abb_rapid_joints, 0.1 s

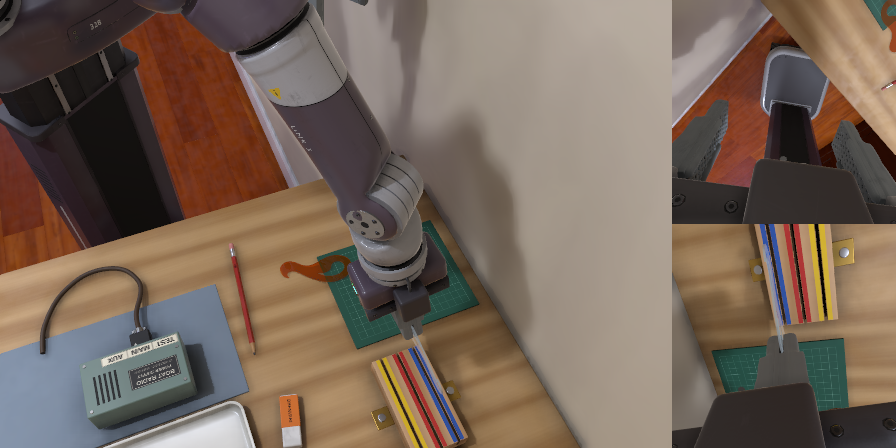R joints -8 61 25 61 1 20 44, 586 -113 82, 23 4 -97, -57 -81 -16, 1. L joints -15 9 23 125 0 23 15, 329 120 265, 0 0 -100, 0 -100 0, 94. Torso joints 931. Camera 684 -431 740, -31 48 -82, 84 55 1
T_ROB_R: MoveAbsJ [-8.1,61.2,24.6,61.0,0.6,19.7,43.5], vmax, fine, tool0;
T_ROB_R: g_MoveTo 1.5;
T_ROB_L: MoveAbsJ [-14.6,9.4,22.9,125.1,0.0,22.6,14.6], vmax, fine, tool0;
T_ROB_L: g_MoveTo 94.0;
Set_torso [930.8];

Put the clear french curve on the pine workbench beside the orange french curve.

T_ROB_R: MoveAbsJ [-9.1,51.1,39.9,60.9,32.1,10.4,14.9], vmax, fine, tool0;
T_ROB_R: g_MoveTo 0.0;
T_ROB_L: MoveAbsJ [-14.6,9.5,22.9,125.1,0.0,22.6,14.6], vmax, fine, tool0;
